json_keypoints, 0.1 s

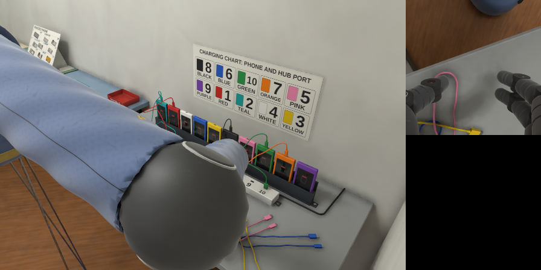R 481 -500 891, 6 20 -98, 27 94 21, 73, tips 0 -49 177, 15 46 178, -15 46 178. Base. Camera 39 -950 1661, 58 61 -54, 73 -69 1
{"arm": {"points": [473.6, -523.9, 1008.3, 468.1, -544.0, 881.3, 493.5, -456.3, 900.6], "thumb": [0.0, -49.5, 177.3], "index": [15.2, 46.3, 178.4], "middle": [-15.2, 46.3, 178.2]}, "base": [0.0, 0.0, 0.000]}

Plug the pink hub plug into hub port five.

{"arm": {"points": [473.7, -524.3, 1023.8, 468.2, -543.4, 896.7, 493.4, -456.8, 916.2], "thumb": [0.0, -49.2, 177.2], "index": [15.2, 46.3, 178.5], "middle": [-15.2, 46.1, 178.5]}, "base": [-0.1, 0.0, 0.000]}
